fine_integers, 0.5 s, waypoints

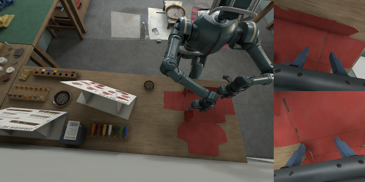R 535 -57 56, 6 6 -100, -1 100 6, 83. L 440 96 84, 10 -6 -99, 0 100 -6, 59. Base. Camera 773 -484 906, -38 -1 -93, -7 100 2
53510,-5658,5601,-121,30820,909,8282,44029,9591,8406,8,30447,-842,5872,0,0,0

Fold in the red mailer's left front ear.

49395,-4832,1624,-130,30574,174,8581,34555,14181,9463,-74,30402,-2007,72,-1,2,0
